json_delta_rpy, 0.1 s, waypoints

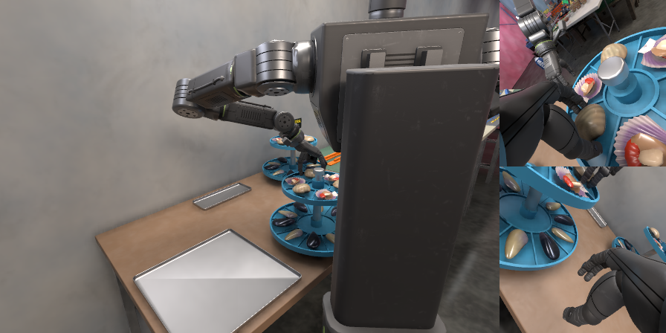R 352 -118 132, 0 0 -100, 43 90 0, 49, tips 13 9 104, 20 70 105, 5 70 105, -8 34 55, -18 33 50. L 317 94 205, 0 0 -100, -6 100 0, 51, tips 12 -8 104, 20 -72 105, 5 -71 105, -9 -35 48, -19 -34 44. Base. Camera -565 217 566, 93 9 -35, 8 -100 -5

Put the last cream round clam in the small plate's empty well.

{"right": {"position": {"x": 0.0, "y": 0.2, "z": 0.1}, "rotation": {"roll": -0.2, "pitch": 0.1, "yaw": -0.2}, "thumb": {"thumb_x": -0.6, "thumb_y": 0.8, "thumb_z": -0.1}, "index": {"index_x": 0.0, "index_y": 0.2, "index_z": 0.0}, "middle": {"middle_x": 0.0, "middle_y": 0.2, "middle_z": 0.0}, "ring": {"ring_x": 0.0, "ring_y": 0.0, "ring_z": 0.1}, "little": {"little_x": 0.2, "little_y": 0.0, "little_z": 0.1}}, "left": {"position": {"x": 4.6, "y": 26.5, "z": 70.7}, "rotation": {"roll": 0.0, "pitch": 0.0, "yaw": 0.3}, "grip": 0.67, "thumb": {"thumb_x": 0.0, "thumb_y": 2.2, "thumb_z": 0.0}, "index": {"index_x": 0.0, "index_y": -0.7, "index_z": -0.1}, "middle": {"middle_x": 0.0, "middle_y": -0.7, "middle_z": 0.0}, "ring": {"ring_x": 0.1, "ring_y": -0.1, "ring_z": 6.2}, "little": {"little_x": 1.0, "little_y": 1.0, "little_z": 6.3}}, "base": {"forward": -0.3, "left": 0.5, "turn_left": 0.0}}
